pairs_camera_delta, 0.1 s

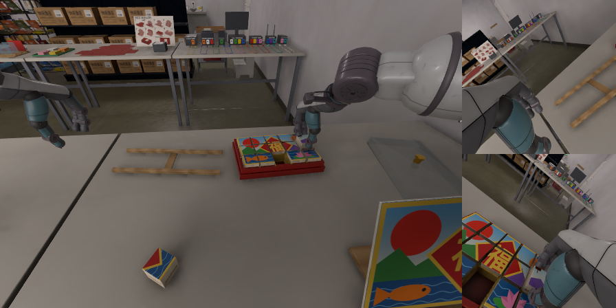R 240 -53 628, 6 79 60, -13 -59 79, 39, tips 21 27 153, 29 87 155, 6 87 155. L -422 -56 506, 0 77 63, -16 63 -76, 52, tips 21 -21 153, 30 -94 155, 5 -94 155. Base. Camera 430, 0 -77 -63

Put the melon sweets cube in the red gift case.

R: position x=+2 y=+4 z=+1 rotation rx=+2.0 ry=-1.8 rz=+2.4 grip=-15 thumb thumb_x=+1 thumb_y=+12 thumb_z=-2 index index_x=+0 index_y=-8 index_z=-2 middle middle_x=+0 middle_y=-3 middle_z=-1 | L: position x=+0 y=+0 z=+0 grip=+1 thumb thumb_x=+0 thumb_y=+0 thumb_z=+0 index index_x=+0 index_y=+0 index_z=+0 middle middle_x=+0 middle_y=+0 middle_z=+0
